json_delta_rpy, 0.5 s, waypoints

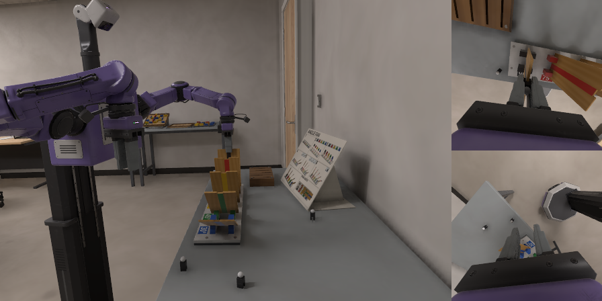R 371 -340 300, 0 0 -100, -94 33 0, 30. L 466 339 206, 0 0 -100, 17 -99 0, 15. Base. Camera 806 -1020 472, -25 95 -19, 97 24 -5

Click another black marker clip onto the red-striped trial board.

{"right": {"position": {"x": 0.4, "y": 0.5, "z": 0.1}}, "left": {"position": {"x": -0.6, "y": 0.6, "z": -2.6}, "grip": 0.41}}
